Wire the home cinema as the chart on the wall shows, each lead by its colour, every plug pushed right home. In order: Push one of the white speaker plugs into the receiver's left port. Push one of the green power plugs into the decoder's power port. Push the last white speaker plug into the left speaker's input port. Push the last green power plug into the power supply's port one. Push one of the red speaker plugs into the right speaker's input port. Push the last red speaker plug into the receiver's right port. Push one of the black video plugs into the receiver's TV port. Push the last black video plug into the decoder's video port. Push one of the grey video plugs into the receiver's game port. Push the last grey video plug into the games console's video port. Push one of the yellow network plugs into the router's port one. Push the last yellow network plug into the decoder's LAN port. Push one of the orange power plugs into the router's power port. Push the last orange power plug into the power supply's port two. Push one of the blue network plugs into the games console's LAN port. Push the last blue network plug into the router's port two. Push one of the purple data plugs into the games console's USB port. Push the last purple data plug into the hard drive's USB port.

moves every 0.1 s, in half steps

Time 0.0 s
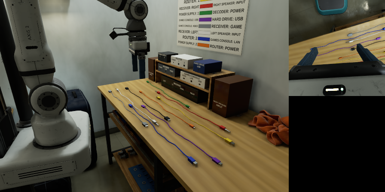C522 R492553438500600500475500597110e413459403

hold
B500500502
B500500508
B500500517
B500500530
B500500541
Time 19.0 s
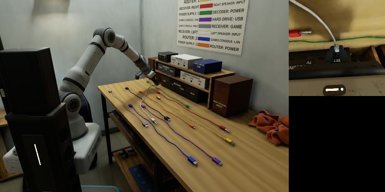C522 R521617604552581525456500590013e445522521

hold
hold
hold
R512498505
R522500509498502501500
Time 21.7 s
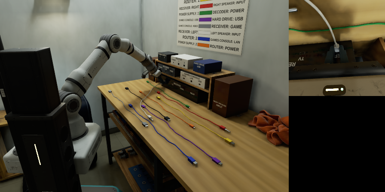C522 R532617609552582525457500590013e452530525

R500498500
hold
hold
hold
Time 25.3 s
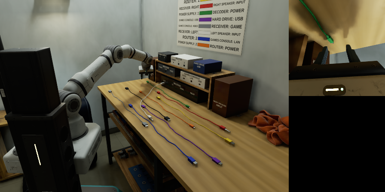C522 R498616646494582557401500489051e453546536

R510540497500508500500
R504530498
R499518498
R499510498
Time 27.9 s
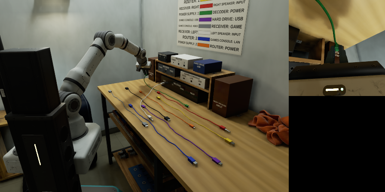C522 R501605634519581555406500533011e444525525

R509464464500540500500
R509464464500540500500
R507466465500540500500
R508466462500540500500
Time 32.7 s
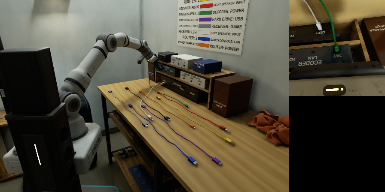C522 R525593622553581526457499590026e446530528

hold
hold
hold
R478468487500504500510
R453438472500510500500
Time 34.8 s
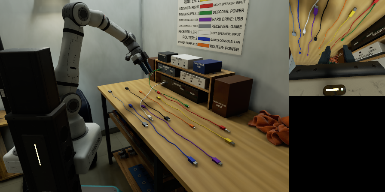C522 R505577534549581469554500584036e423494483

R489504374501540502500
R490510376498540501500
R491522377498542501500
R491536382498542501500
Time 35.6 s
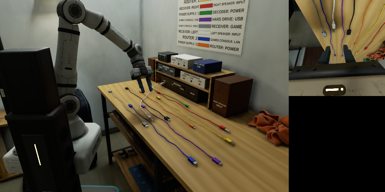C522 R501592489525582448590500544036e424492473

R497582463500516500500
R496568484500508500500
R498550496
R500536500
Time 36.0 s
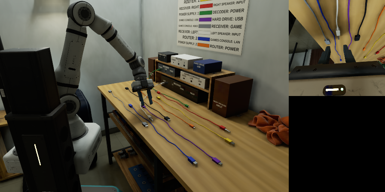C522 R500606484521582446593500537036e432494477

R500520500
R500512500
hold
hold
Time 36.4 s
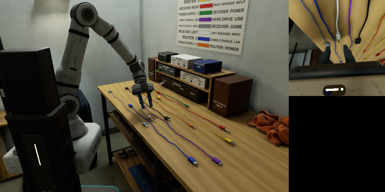C522 R500610484521582446593500537036e434495479

hold
R509534496500498500495
R518564491500496500500
R516568492
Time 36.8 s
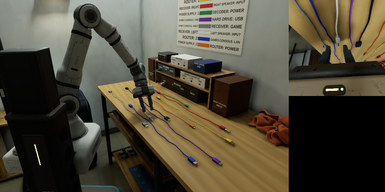C522 R501614483522582447593500537034e438497481

R507544496
R500524500502498499500
R500514500
hold
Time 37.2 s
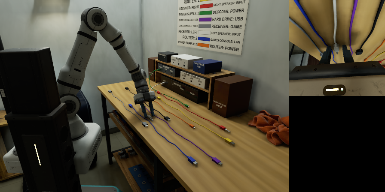C522 R503623482522582447592500539031e443500484

hold
R500502500500500500469
hold
hold
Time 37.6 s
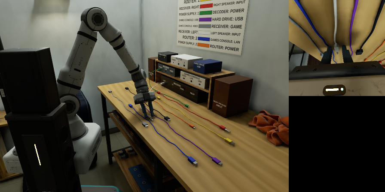C522 R503623482522582447592500539023e443500484

hold
hold
hold
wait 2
R502472521501496497500
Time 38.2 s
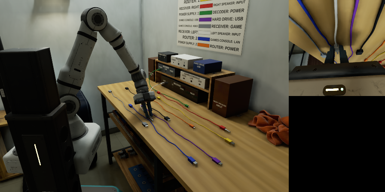C522 R502623482522582447592500539013e443500484

R501446547503490496500
R495450580504480494500
R493476604505470493500
R492494620505464491500
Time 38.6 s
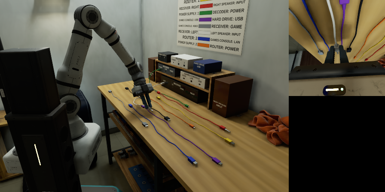C522 R502615494530582451588497548013e436497485

R490494623506464490500
R490496623507464492500
R490496623507464492500
R490496623510462493500
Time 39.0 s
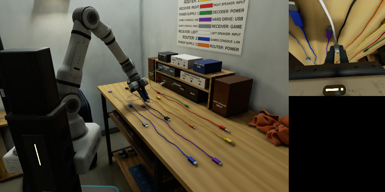C522 R500614522548581466570488570013e432498492

R488496624510462493500
R489496626510464493500
R489496626511464495500
R488494624511462495500
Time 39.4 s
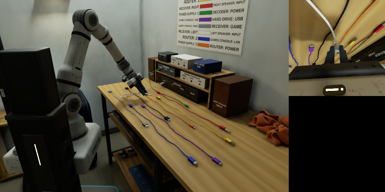C522 R498613547558580484550481585013e429501500

R488494624511462495500
R486496625512464496500
R484496626512464496500
R484494626512462496500
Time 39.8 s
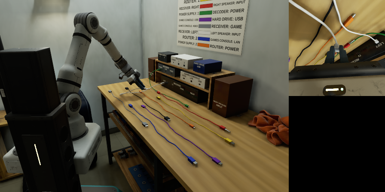C522 R495613570561579503529474592013e428504507

R484494626513462498500
R484494626513462498500
R483494624513464498500
R483494624513464500500
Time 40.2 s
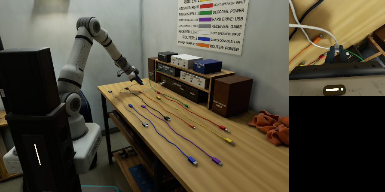C522 R491611598559576527501466594013e428509515

R483494624514462502500
R483494624513462503500
R482494621512464501500
R487496600510472502500
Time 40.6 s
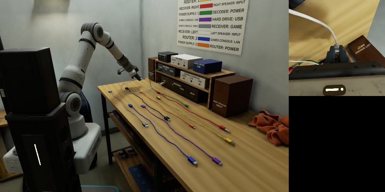C522 R487611624548574547478458588013e430516523

R493496577507478501500
R497498562507482501500
R499502561507482501500
R512510570505484502500
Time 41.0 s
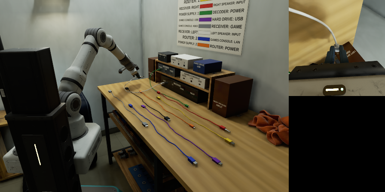C522 R486610637541572556468455583013e432523529

R529520577504486503500
R539528565
R540526545
R533516526
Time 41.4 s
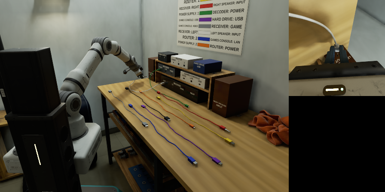C522 R492615650535572560462453580013e438536537

R523508515502500499500
R513502509
R508500503
hold
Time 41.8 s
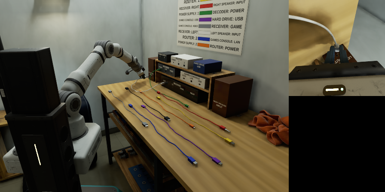C522 R496617653536571560462452579013e440540539

hold
R500498500
hold
R503498501
R513500503
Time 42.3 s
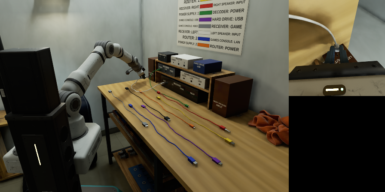C522 R496616654536571560462452579013e440540539

R523500506500498500500
R526500507
R524498508
R520500508
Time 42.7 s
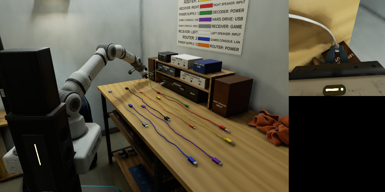C522 R501617655535572560461452579013e442544540

R518500509
R512498505
hold
hold
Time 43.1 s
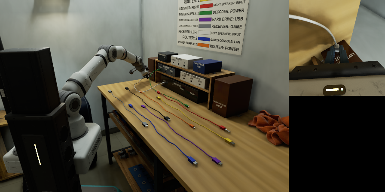C522 R503617656535572560461452579013e444546541

R514498506
R527500514
R536500518
R533500517
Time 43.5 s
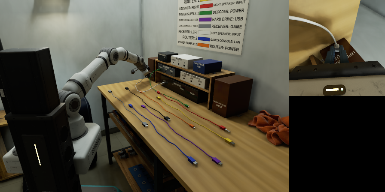C522 R506617657534572560461453579013e446550542

R528500515
hold
hold
R506500504
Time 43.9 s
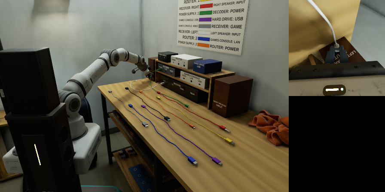C522 R508617658534573560461453579013e447553543

R498500501
R497500499
R497498499
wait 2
R497498499500500500515
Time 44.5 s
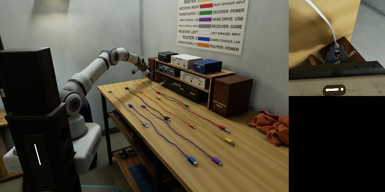C522 R508617658535571561461452579013e446551542

R500498500
hold
hold
hold
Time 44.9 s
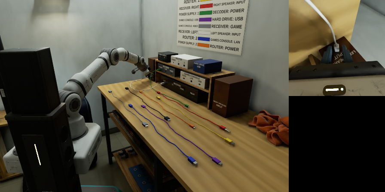C522 R508617658535571561461452579028e446551542

hold
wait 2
R490482485500500500505
R479462466500502500506
R461442444497512499500
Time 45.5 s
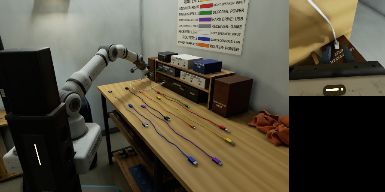C522 R505612654536571560462452579034e444545540

R447442430493522499500
R445444416490530498500
R454446402489534496500
R466450392489536496500
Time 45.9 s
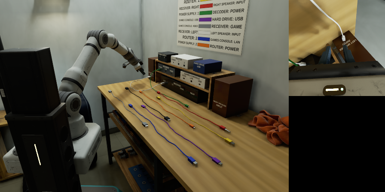C522 R495601636548574547479458588034e434525530

R475454387488536499500
R492462381488536499500
R509470377487538500500
R526480378487538502500
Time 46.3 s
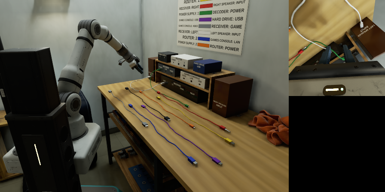C522 R494593612558576528501465594034e428511518

R538488378487538502500
R550496379487536502500
R554500384487536502500
R557502385490536503500
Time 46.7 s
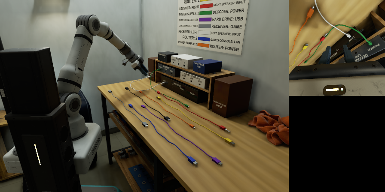C522 R502592591562578510522471593034e429506510

R557500385490536503500
R556500383488534504500
R554500384489534505500
R552500385491534504500
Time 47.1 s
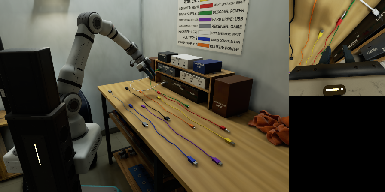C522 R513592568559580490544478587034e433504503

R553500387491534504500
R551502387489534505500
R551502387490536507500
R555504390492536506500
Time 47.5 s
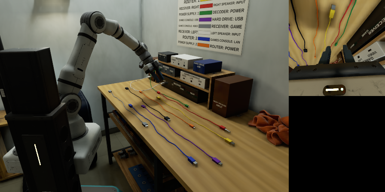C522 R525593542550581470567486573034e438503498

R560510396493536508500
R566522407493534508500
R572534420493534508500
R577546435493534508500
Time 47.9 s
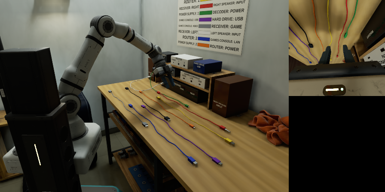C522 R538598524536582455583493555034e449508497

R577552448495534507500
R570550461496528506500
R556540470496522506500
R541530480497516504500
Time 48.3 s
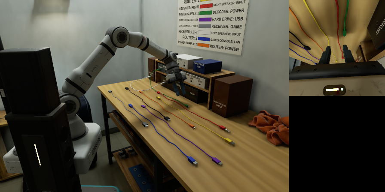C522 R551607516522582447592499538034e465520500

R530522488498510501500
R518512491500506500500
R511506495
R504502498500502500500
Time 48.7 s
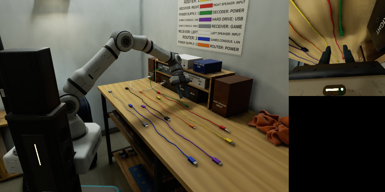C522 R555610514520582446594500534034e470525500

hold
hold
R511534504500494500500
R520564508500488500500
